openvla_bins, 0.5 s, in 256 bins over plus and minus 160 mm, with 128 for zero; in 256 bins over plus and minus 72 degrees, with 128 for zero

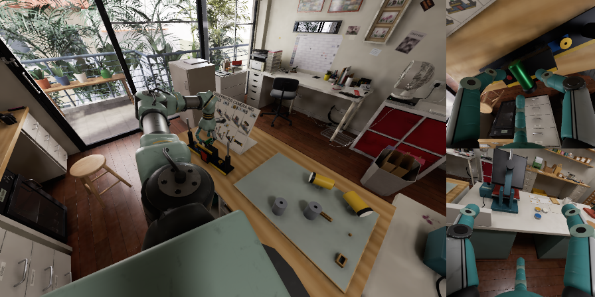R 446 609 -106, 83 -9 55, 41 77 -49, 142, tips 0 -82 147, 71 41 147, -71 41 147. L -94 -56 858, -11 70 71, 74 54 -41, 58, tips 0 37 147, 31 -19 147, -31 -19 146. Base. Head 66 41. Camera 668, 0 -75 -66

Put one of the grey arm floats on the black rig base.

128 128 128 128 128 128 255 128 128 128 128 128 128 128 128 128 212 119 126 126 113 100 123 128 130 128 130 127 128 126 127 128 128 128 128 128 128
